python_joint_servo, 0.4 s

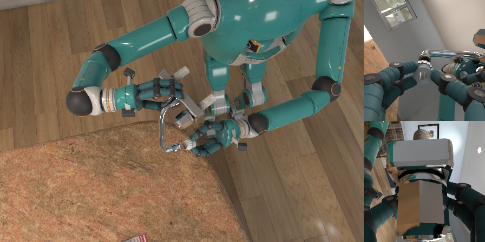R joints 20 78 44 88 -18 86 128, 393 -391 1209, 20 98 4, 2 -4 100, 43, tips 0 -31 145, 12 30 146, -12 29 146. L joints 88 4 -58 75 56 11 152, 468 -359 1062, 17 -92 35, -52 22 82, 16, tips 0 16 145, 12 -16 146, -12 -17 146. Torso joints 400. Camera 752 -471 1895, -39 10 -92, 24 97 1
right.servo_j([0.350, 1.366, 0.766, 1.537, -0.322, 1.500, 2.234])
right.gripper.move(0.043)
right.move_thumb(0.000, -0.031, 0.145)
right.move_index(0.012, 0.030, 0.146)
right.move_middle(-0.012, 0.029, 0.146)
left.servo_j([1.539, 0.077, -1.019, 1.303, 0.970, 0.188, 2.651])
left.gripper.move(0.016)
left.move_thumb(0.000, 0.016, 0.145)
left.move_index(0.012, -0.016, 0.146)
left.move_middle(-0.012, -0.017, 0.146)
torso.move(0.400)

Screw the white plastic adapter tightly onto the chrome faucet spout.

right.servo_j([0.350, 1.368, 0.768, 1.537, -0.322, 1.499, 2.233])
right.gripper.move(0.029)
right.move_thumb(0.000, 0.002, 0.132)
right.move_index(0.012, 0.003, 0.138)
right.move_middle(-0.012, 0.003, 0.138)
left.servo_j([1.558, 0.053, -1.002, 1.280, 0.971, 0.165, 2.652])
left.gripper.move(0.001)
left.move_thumb(0.000, 0.006, 0.140)
left.move_index(0.012, -0.007, 0.143)
left.move_middle(-0.012, -0.009, 0.143)
